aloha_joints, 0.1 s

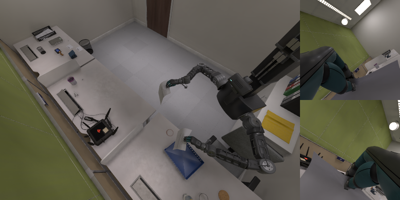R joints -14 68 15 133 12 -52 62, 544 -401 1100, 65 -12 -75, 74 -14 66, 0, tips 15 42 126, 23 52 126, 3 51 127, -13 47 122. L joints 95 70 -104 112 55 6 33, 597 174 1105, 53 -53 -67, -48 47 -75, 0, tips 14 -39 125, 21 -50 125, 4 -48 126, -12 -47 122. Torso joints 341. Base. Camera 972 323 2253, -14 -47 -87, -95 30 -1
[1.657, 1.229, -1.823, 1.958, 0.957, 0.101, 0.574, 0.00, 0.014, -0.039, 0.125, 0.021, -0.050, 0.125, 0.004, -0.048, 0.126, -0.012, -0.047, 0.122, -0.246, 1.194, 0.270, 2.320, 0.208, -0.911, 1.079, 0.00, 0.015, 0.042, 0.126, 0.023, 0.052, 0.126, 0.003, 0.051, 0.127, -0.013, 0.047, 0.122, 0.341, 0.000, 0.000, 0.000]

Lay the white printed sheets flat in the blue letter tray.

[1.955, 1.180, -2.172, 1.906, 0.908, 0.244, 0.691, 0.00, 0.015, -0.047, 0.123, 0.020, -0.045, 0.124, 0.004, -0.046, 0.125, -0.012, -0.048, 0.122, -0.245, 1.196, 0.270, 2.321, 0.209, -0.913, 1.080, 0.00, 0.016, 0.053, 0.123, 0.021, 0.045, 0.123, 0.004, 0.047, 0.124, -0.013, 0.047, 0.122, 0.340, 0.000, 0.000, 0.000]
